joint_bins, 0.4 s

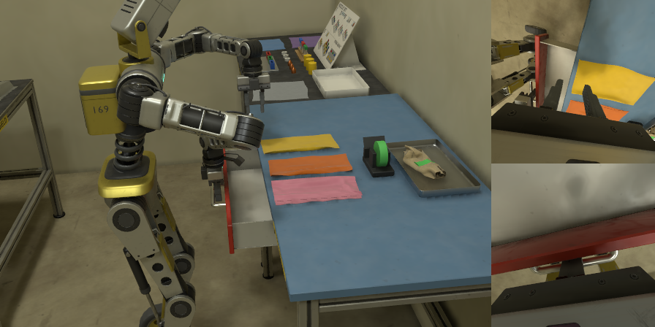R joints 74 11 -121 115 58 -69 -63, 244 -16 799, 3 0 -100, -2 -100 0, 0. L joints 85 58 -84 115 93 -86 -34, 400 208 1009, 0 -14 -99, 100 -1 0, 38. Torso joints 462. Base. Camera 239 -1640 1713, 6 90 -44, 99 -9 -6

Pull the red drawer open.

119 121 124 141 117 119 148 0 128 128 128 128 128 128 128 89 128 128 128 128
